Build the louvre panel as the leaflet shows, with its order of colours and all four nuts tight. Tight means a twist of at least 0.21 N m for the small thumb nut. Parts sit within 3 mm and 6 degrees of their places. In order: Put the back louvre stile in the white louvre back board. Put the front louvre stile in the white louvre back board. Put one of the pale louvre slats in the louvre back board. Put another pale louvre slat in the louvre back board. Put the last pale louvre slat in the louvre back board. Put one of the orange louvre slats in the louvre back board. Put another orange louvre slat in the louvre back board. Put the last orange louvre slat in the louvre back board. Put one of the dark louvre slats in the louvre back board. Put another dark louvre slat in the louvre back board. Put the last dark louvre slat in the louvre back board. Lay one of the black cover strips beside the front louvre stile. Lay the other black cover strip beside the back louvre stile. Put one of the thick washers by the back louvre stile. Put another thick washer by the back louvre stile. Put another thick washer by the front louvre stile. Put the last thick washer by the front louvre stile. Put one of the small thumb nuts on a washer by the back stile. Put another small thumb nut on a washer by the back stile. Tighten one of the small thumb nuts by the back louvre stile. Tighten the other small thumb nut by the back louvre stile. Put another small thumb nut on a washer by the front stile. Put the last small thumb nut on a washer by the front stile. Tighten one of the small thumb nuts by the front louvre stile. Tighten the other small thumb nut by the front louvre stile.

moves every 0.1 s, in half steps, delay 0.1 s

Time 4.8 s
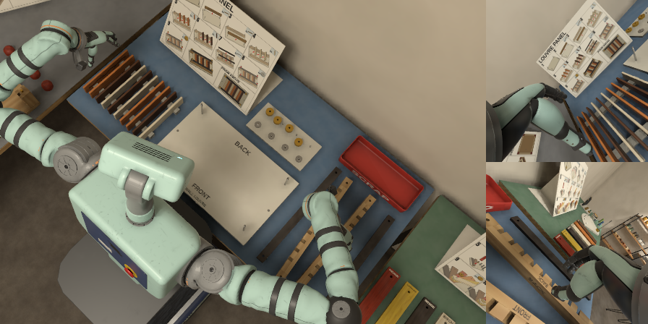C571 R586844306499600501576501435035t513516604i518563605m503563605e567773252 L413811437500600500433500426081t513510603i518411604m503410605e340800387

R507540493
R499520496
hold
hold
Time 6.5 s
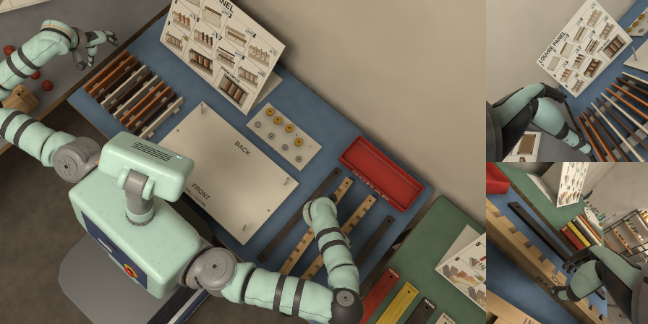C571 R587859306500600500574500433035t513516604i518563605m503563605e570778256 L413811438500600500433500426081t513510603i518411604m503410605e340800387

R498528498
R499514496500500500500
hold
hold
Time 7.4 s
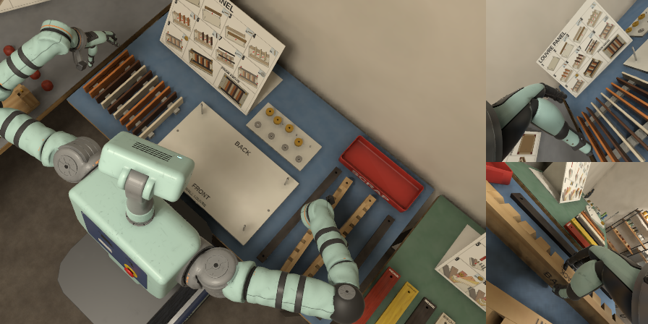C571 R587864306500600500574500433027t513520604i518560605m504560605e571781259 L413811438500600500433500426081t513510603i518411604m503410605e340800387

Rt500503500i500496500m500496500
Rt500501500i500496500m500496500
Rt500503500i500498500m500499500
Rt501512497i500493498m500497499
Rt502520494i500488496m500495498
Rt502522492i499487495m500494497
Rt502522492i499485495m500492497
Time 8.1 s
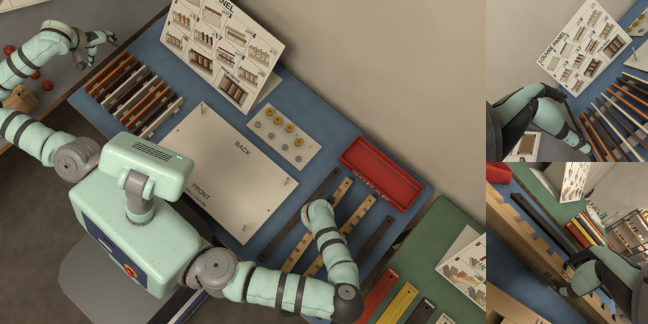C571 R587864306500600500574500433021t513523604i517556605m503557605e571781259 L413811438500600500433500426081t513510603i518411604m503410605e340800387

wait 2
R500482498
R500460498
R498430500t501522493i500489497m501490497
R496406501
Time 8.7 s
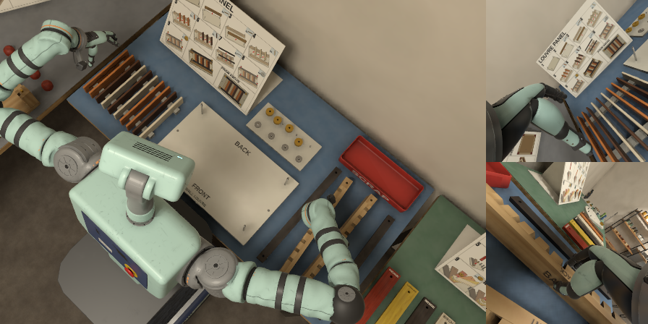C571 R588860306500600500574500433019t514524604i517553604m503557605e570780257 L413811438500600500433500426081t513510603i518411604m503410605e340800387

R489396508500506500500
R478400523500512500500
R460422545500520500500
R446448564500528502500
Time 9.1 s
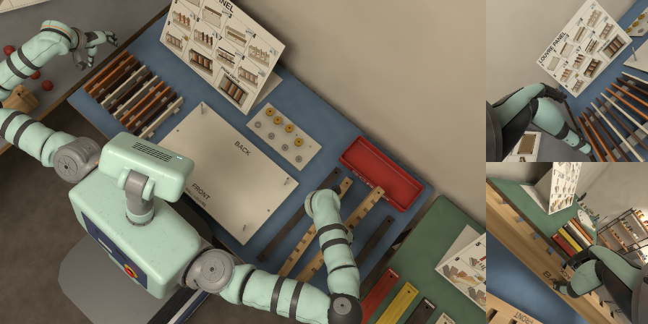C571 R585840308500600500571500429019t514524604i517553605m504557606e567773254 L413811437500600500433500426081t513510603i518411604m503410605e340800387

R438470574498534500500
R432486577498536500500
R430494576500538500500
R432498575502538500500e499506604
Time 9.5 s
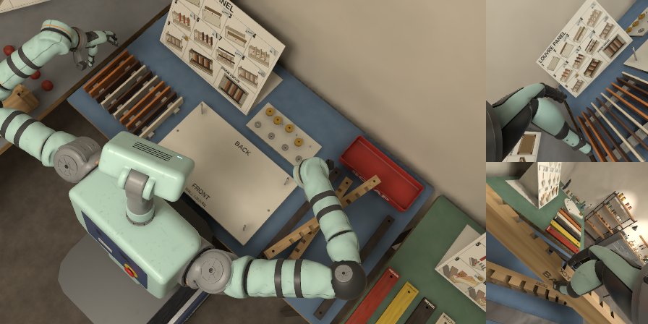C571 R574833321500600500555500416019t514524605i517553605m504557606e570769274 L413811438500600500433500426081t513510603i518411604m503410605e340800387

R432498575502536502500e492508600
R430496576500536502500t500522492m500489496
R432496575500536500500
R432496577502536500500e477518586
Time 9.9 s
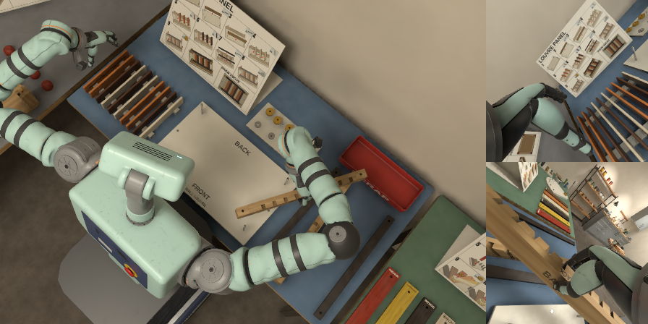C571 R557833340500600499526499403019t514524605i517553605m504557606e568771296 L413811438500600500433500426081t513510603i518411604m503410605e340800387

R432498575502538502500e470520586
R431496573502538502500e467522580
R433498571502536500500e464524575
R437498570502536500500
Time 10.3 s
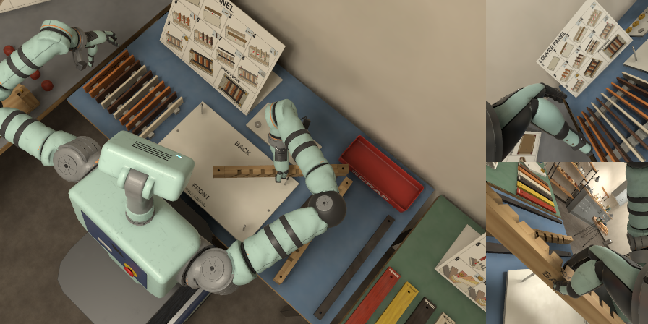C571 R542832358500600500498500400018t514524605i517553605m504557606e562775315 L413811438500600500433500426081t513510603i518411604m503410605e340800387

R442496565502536502500
R448498555502536502500
R454498546502538500500
R459496541502538500500
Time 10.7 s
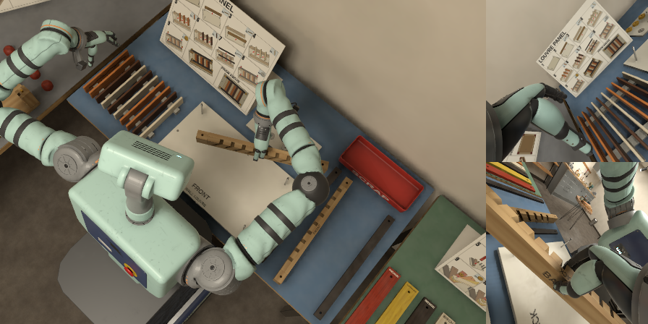C571 R529833372500600499471500404018t514524605i517553605m504557606e555782328 L413811438500600500433500426081t513510603i518411604m503410605e340800387

R465498538502538502500
R468498535502536502500
R475498528500534500500
R482502520500530500500
